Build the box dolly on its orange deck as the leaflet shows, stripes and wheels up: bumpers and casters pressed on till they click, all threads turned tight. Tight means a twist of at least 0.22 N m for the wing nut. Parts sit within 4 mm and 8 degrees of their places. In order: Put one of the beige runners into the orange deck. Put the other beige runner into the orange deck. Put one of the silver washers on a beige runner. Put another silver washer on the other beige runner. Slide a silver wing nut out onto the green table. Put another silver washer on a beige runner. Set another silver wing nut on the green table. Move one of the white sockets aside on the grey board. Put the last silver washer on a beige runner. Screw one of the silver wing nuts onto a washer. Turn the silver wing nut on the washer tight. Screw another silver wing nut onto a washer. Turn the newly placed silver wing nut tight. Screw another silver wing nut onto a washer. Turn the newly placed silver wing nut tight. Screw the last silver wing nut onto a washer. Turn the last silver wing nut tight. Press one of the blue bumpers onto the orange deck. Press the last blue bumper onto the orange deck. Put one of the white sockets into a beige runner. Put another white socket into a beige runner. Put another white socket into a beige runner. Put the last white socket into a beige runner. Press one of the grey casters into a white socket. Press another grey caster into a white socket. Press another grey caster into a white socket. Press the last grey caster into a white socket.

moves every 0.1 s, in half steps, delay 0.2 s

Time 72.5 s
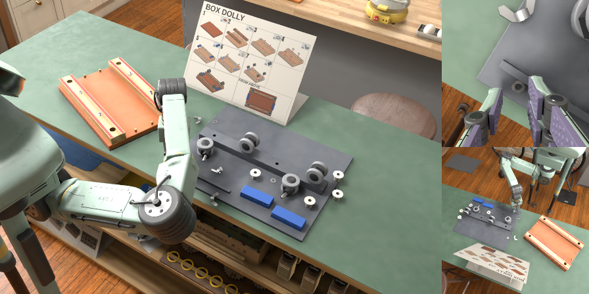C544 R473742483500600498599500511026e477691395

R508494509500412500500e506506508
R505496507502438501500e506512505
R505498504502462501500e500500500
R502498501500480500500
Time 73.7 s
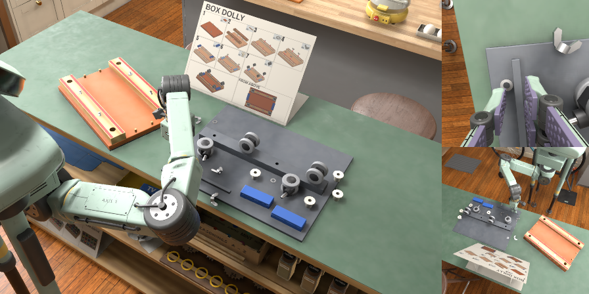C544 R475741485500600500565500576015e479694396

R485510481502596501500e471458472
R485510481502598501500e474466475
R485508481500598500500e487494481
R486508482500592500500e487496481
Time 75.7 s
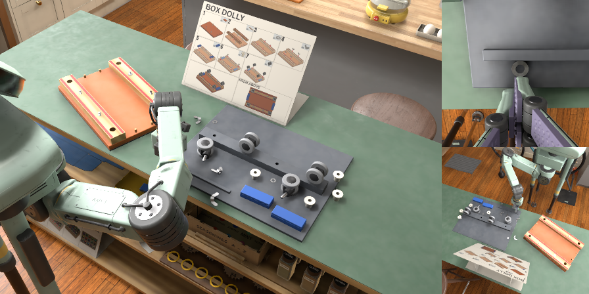C544 R468749477498600496584500446000e473688389

hold
hold
R503496503
R503492503
R503488505
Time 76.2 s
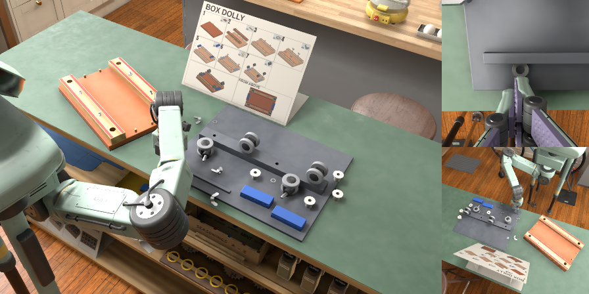C544 R469749478498600496584500446000e474688390

R503488505
R506490508
R506492511
R506494511
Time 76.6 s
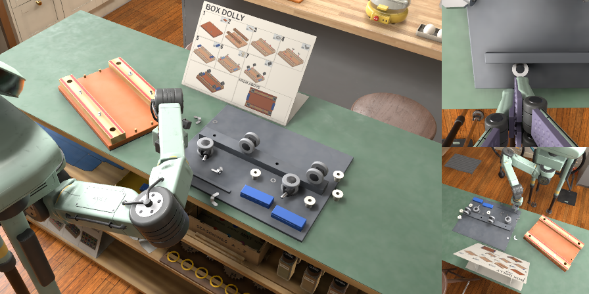C544 R469747478498600496584500446000e473687390

R505498510
R506498508
R506500508
R503498505
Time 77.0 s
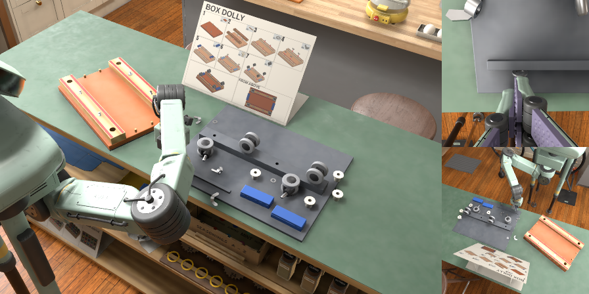C544 R470746480498600496584500446000e474686392

hold
R500496500
R500496497
R497496492
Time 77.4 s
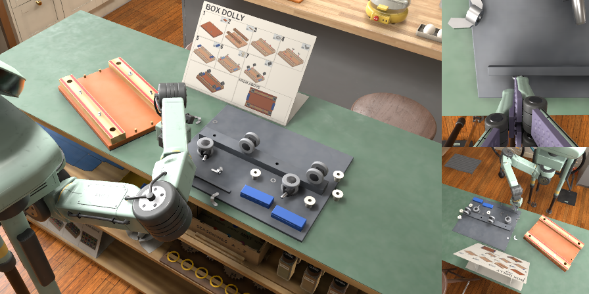C544 R471745481498600496584500446000e475686393

R492500488
R494500492
hold
hold
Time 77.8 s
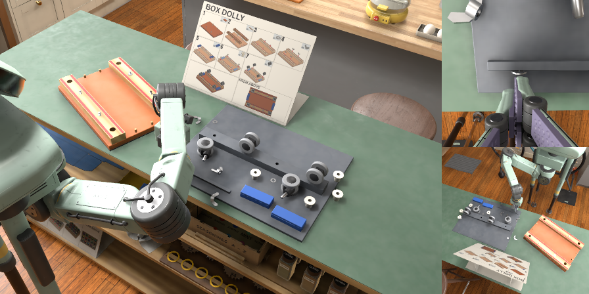C544 R470745480498600496584500446000e474686392

R497512497
R497522495
R500522497
R503512505
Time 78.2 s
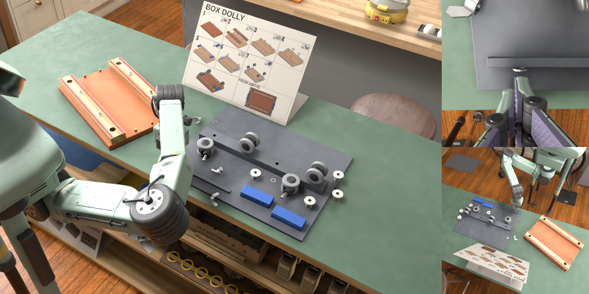C544 R470746479498600496584500446000e474686391

R505506510
R506502508
R503496505
R502492501
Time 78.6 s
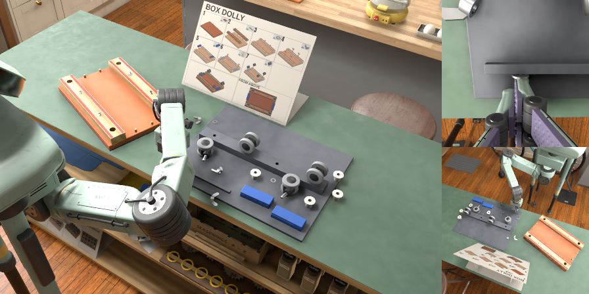C544 R470749480498600496584500446000e474687392

R502492501
R502494501
R502494504
hold
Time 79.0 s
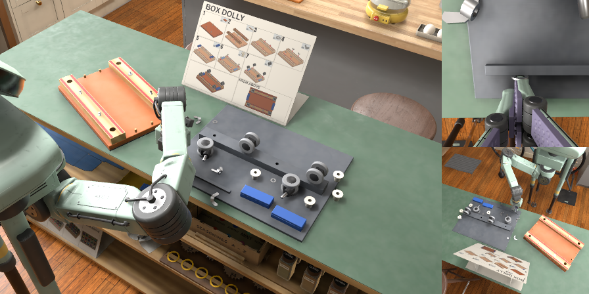C544 R471748480498600496584500446000e475687392

R503498505
R502500504
hold
R500500500
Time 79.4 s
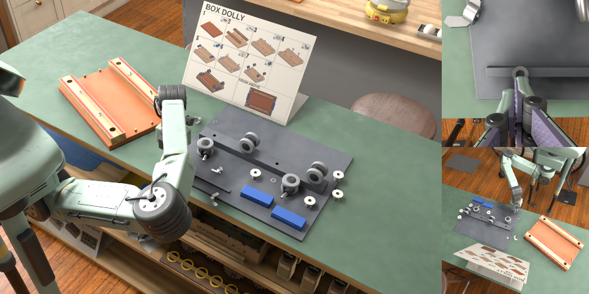C544 R471747481498600496584500446000e475687393

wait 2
R502490501500492500526
R502480501500480500500
R505482504500456500500
R508488507503432500500
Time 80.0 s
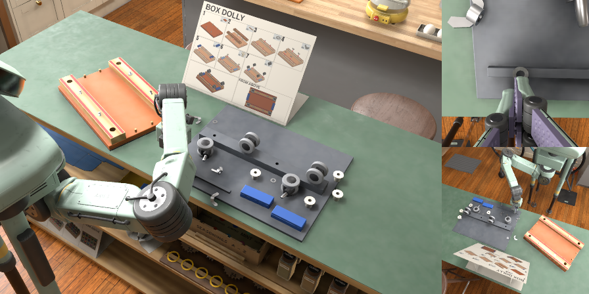C544 R471745481498600496586500449000e475686393

R508490509503412500500
R508492509503404500500
R511492509503398500500e515534510
R511492509503398500500e505506504
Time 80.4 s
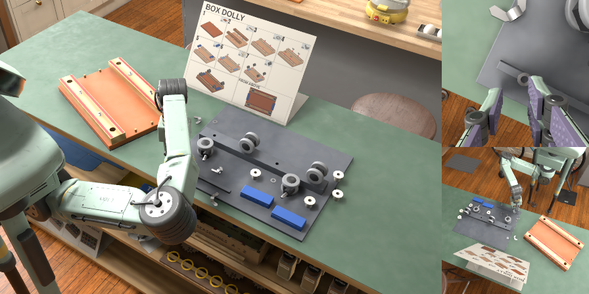C544 R473742483500600497600500501026e477691395

R508494509503406500500e503504505
R506494508502414501500e502500504
R508496507502436501500e497488503
R505496504500460500500e497486500
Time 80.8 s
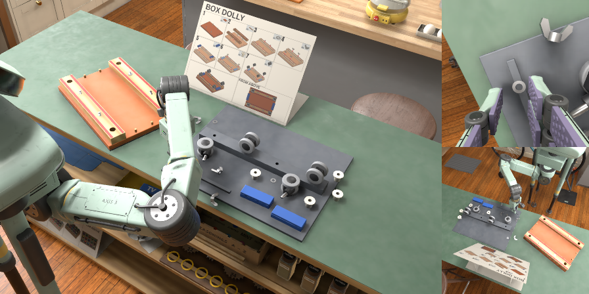C544 R475741485500600500574500567026e479695396

R502498501500480500500
hold
hold
hold
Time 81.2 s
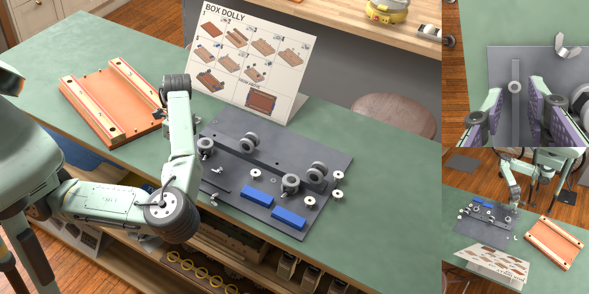C544 R475740486500600500554500584026e479693397

R498514499
R498530499
R500538500
R499532502
R499520502
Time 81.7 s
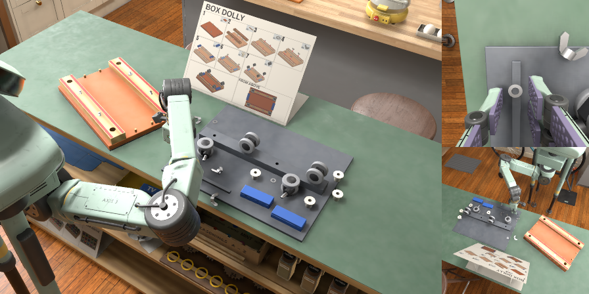C544 R475744485500600500554500584026e479695396

hold
hold
R501500498500500500474
hold
R500500500
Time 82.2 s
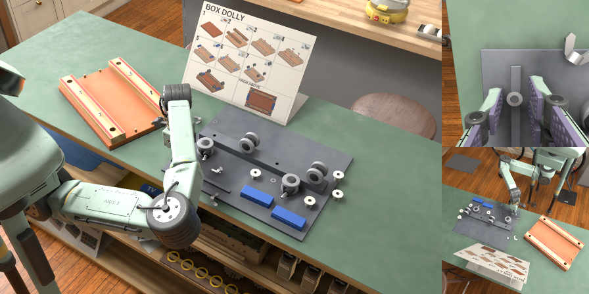C544 R475748486500600500554500584026e480697396

hold
hold
hold
hold
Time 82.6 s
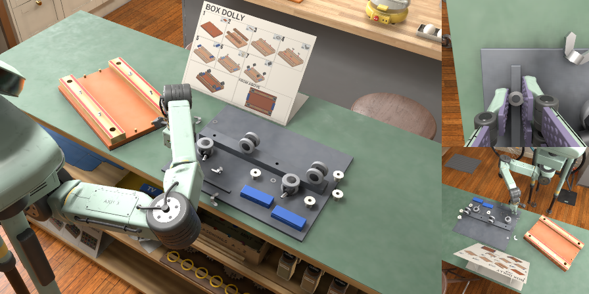C544 R475748486500600500554500584013e479697396

hold
hold
hold
R499486502
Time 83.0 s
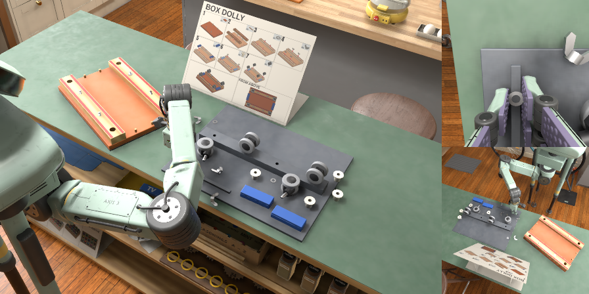C544 R475748486500600500554500584013e479697396

R492470506
R470458525
R446452546
R425460564
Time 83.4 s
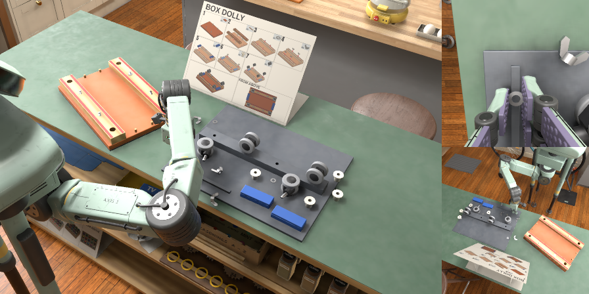C544 R474744487500600500554500584013e479696397

R411470574
R406480577
R409486577
R406488580e503490615
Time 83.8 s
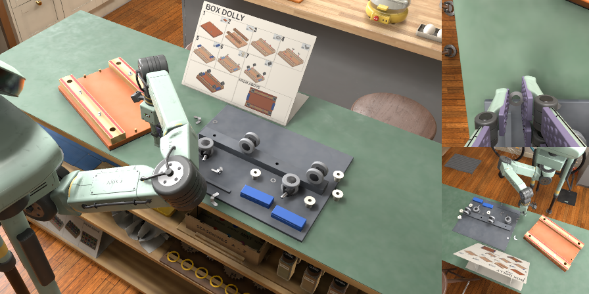C544 R457736501501600499554500584013e482687413

R406490580e498502623
R407490578
R404488578e477496621
R407488575e472510619
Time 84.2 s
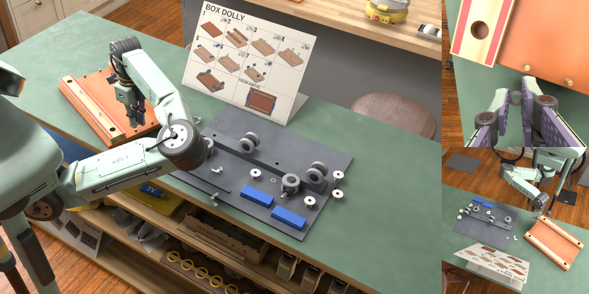C544 R437733518500600499554501584013e482683437

R407490578e459502616
R406490580
R404490578
R409490577
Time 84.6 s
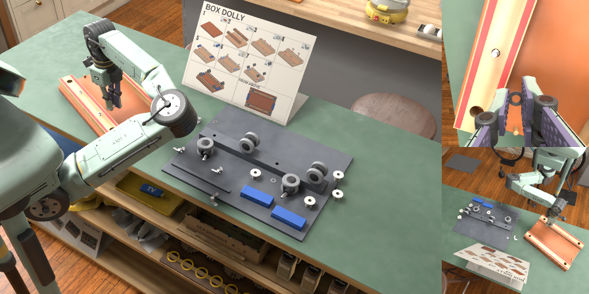C544 R417731536500600499554501584013e475682464

R409492580
R414496574
R426500563
R450506544
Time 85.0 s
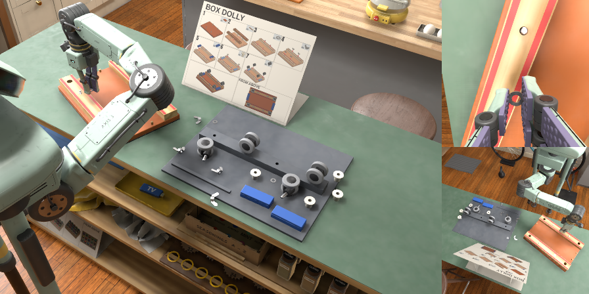C544 R399729551500600499554501584013e460679486

R472510526
R489508512
hold
hold
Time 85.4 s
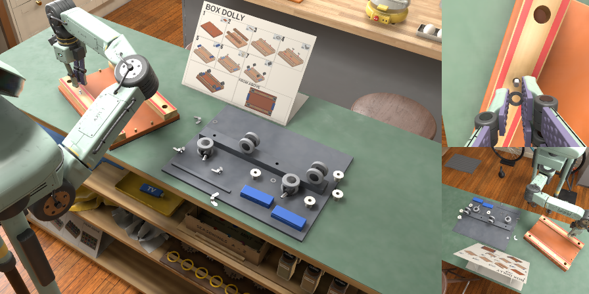C544 R387730561500600500554500584013e449680496

hold
hold
R500512500
R499524502
R499530502
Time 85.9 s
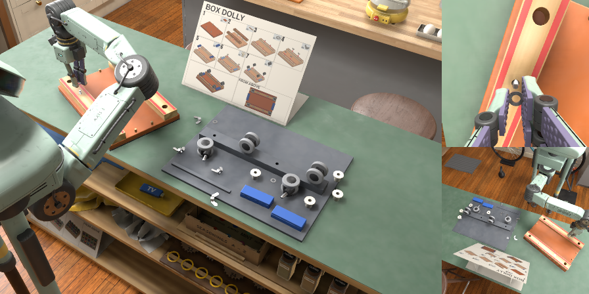C544 R387730561500600500554500584013e449680497

R497528500
R500518500
R500510500
R500508500
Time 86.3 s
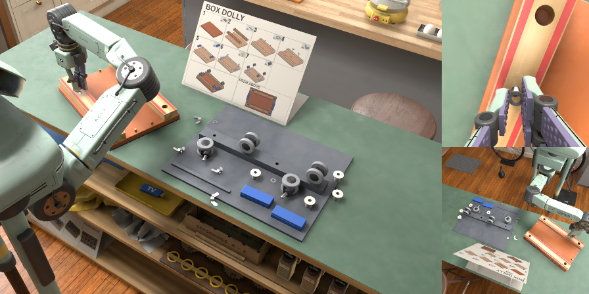C544 R386736561500600500554500584013e449682497

R500510500
R500508500
hold
hold
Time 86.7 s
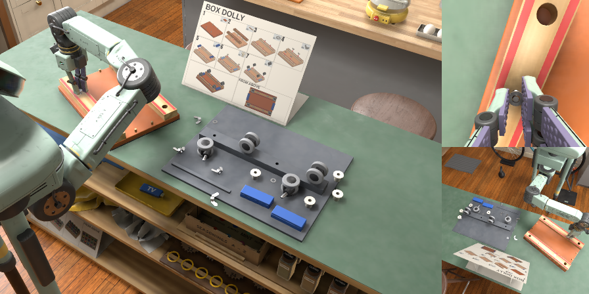C544 R386738561500600500554500584013e450683497

hold
R500502500
R500506500500500500511
hold
hold
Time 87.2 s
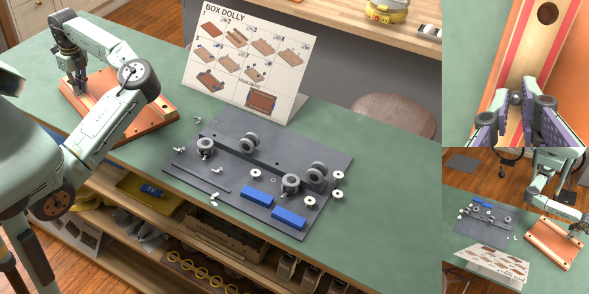C544 R386739561500600500554500584013e450684498

hold
hold
hold
R503486500500498500508
R507472495500496500500
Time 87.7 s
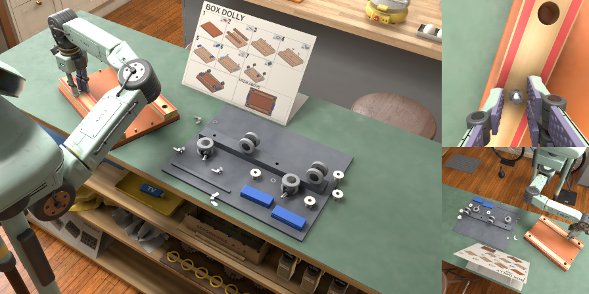C544 R386739561500600500554500584024e450684498

R527460481500492500500
R552460465500484500500
R579476450500474500500
R595496440500468500500
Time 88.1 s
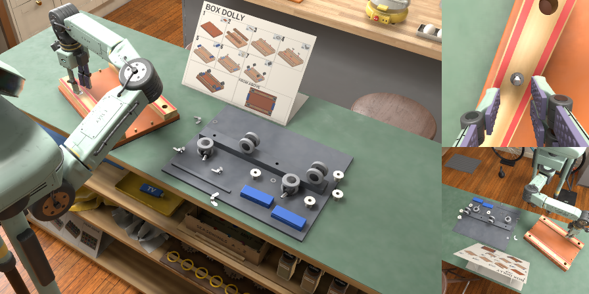C544 R390733559500600500550500587032e452682495

R606508434500466500500
R605512432497464500500
R605512432497464500500
R603512434498466499500
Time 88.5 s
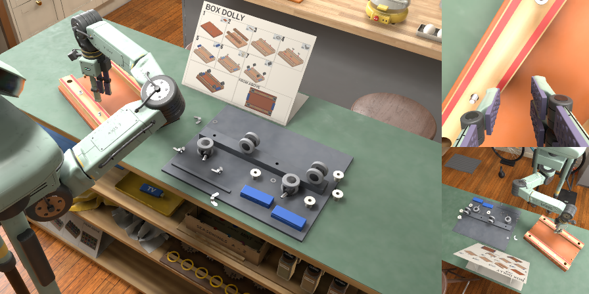C544 R411732545500600501528499596032e467683479

R606512431498464499500
R605512432498464499500
R605512432498464499500e531510392
R605514432498466499500e521506391
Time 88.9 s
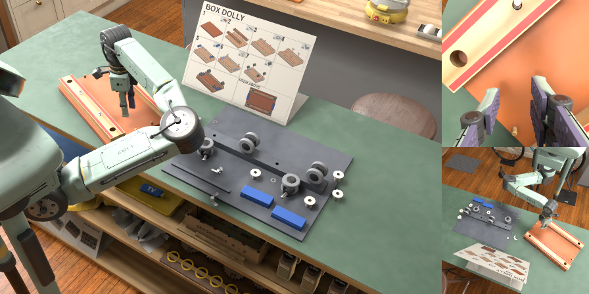C544 R433734530500600501501499600032e480690458

R606512431498466499500e511498390
R603512434498466499500e505502395
R595510440498468499500e500508412
R584510446498472499500e492494424
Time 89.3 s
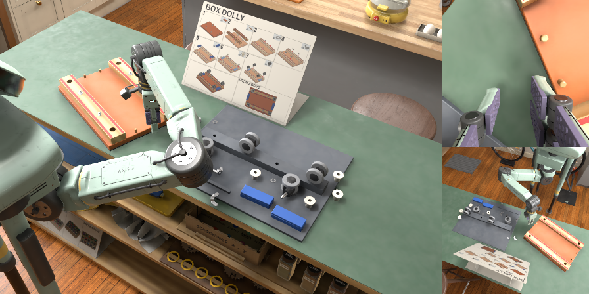C544 R456737515500600501475499597032e486693434

R563506459498478499500e491488444
R535502475498486499500e495498469
R518504489
hold
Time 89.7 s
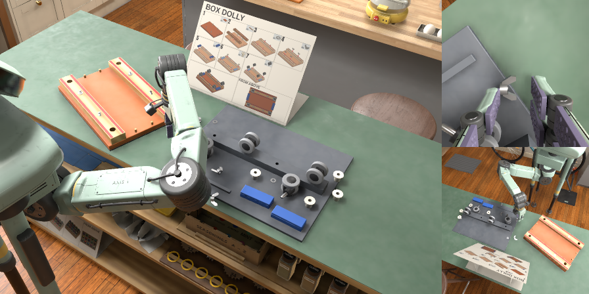C544 R472738504500600500458500591032e484692417

R500500500500500500500
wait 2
R500508500
R500518500
R500532500
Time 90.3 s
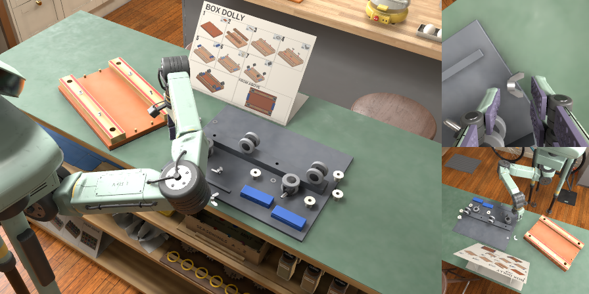C544 R473739504500600500456500590032e484693415

R500540500500502500500
R500534500
R500524500
R500512500
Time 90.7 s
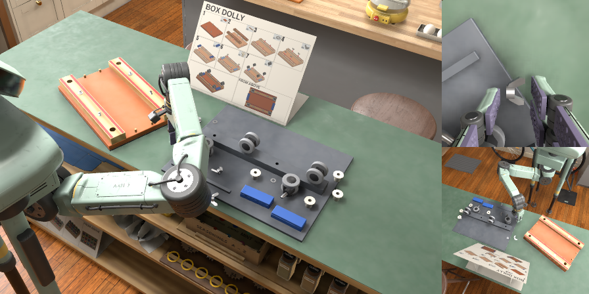C544 R473745504500600500457500590032e485696415

hold
hold
R500498500500500500476
hold
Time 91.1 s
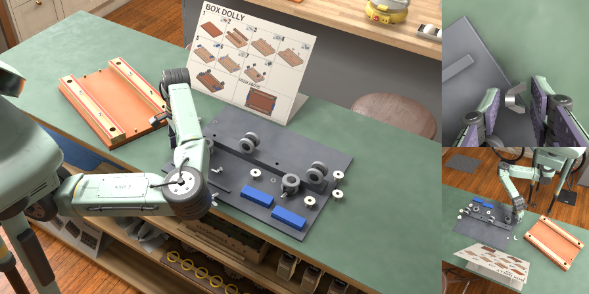C544 R473748504500600500457500590032e485698415

R500500500
hold
hold
hold
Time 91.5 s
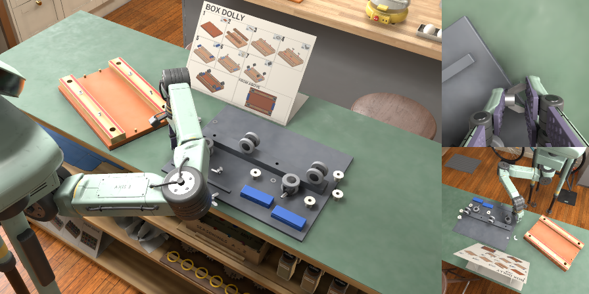C544 R473748504500600500457500590020e485698415

hold
hold
hold
hold
